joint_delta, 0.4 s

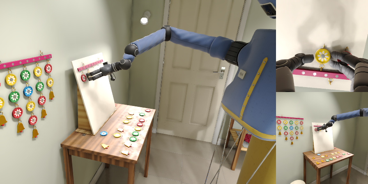R joints 106 53 -116 107 -40 -57 48, 987 -408 382, 88 -28 -38, 28 96 -6, 45, tips 0 -34 158, 15 34 161, -15 33 160. Torso joints 766. Base. Camera 770 806 720, -9 -93 -35, -100 7 6

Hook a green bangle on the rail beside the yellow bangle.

R517515508557413490548502t500498500i500500499m500501500 B500500500
